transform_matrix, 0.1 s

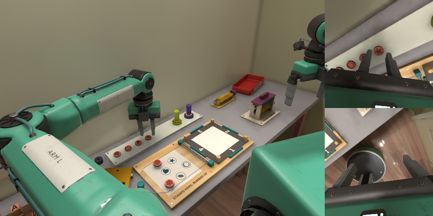R 465 -274 177, 0 0 -100, 0 -100 0, 110. L 644 215 41, 0 0 -100, -27 -96 0, 32. Camera 2 282 518, 84 -17 -51, -24 -97 -7
right matrix: 1.000 -0.001 -0.002 0.465 -0.001 -1.000 0.001 -0.274 -0.002 -0.001 -1.000 0.177; gripper: 0.110
left matrix: 0.964 -0.267 0.003 0.644 -0.267 -0.964 0.001 0.215 0.002 -0.002 -1.000 0.041; gripper: 0.032

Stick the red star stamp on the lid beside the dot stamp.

right matrix: 1.000 -0.001 -0.001 0.465 -0.001 -1.000 0.000 -0.274 -0.001 0.000 -1.000 0.177
left matrix: 0.964 -0.267 0.003 0.644 -0.267 -0.964 0.001 0.215 0.003 -0.002 -1.000 0.038
